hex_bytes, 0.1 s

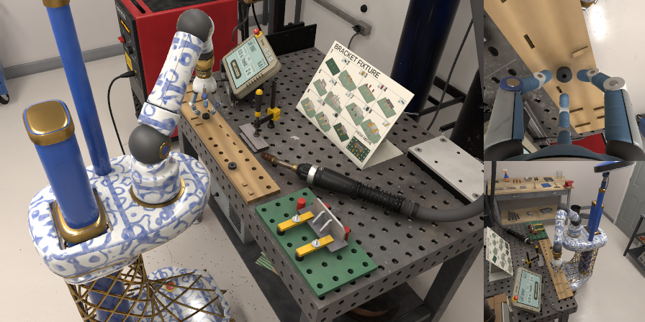R -134 971 1395, -1 100 0, -89 -1 45, 46, tips 0 -31 146, 27 16 147, -27 16 147. Base. Camera 1031, 0 66 75, 100 0 0

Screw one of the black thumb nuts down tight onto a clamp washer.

8087F4841800800800C0B800800800800800800800800800800800800
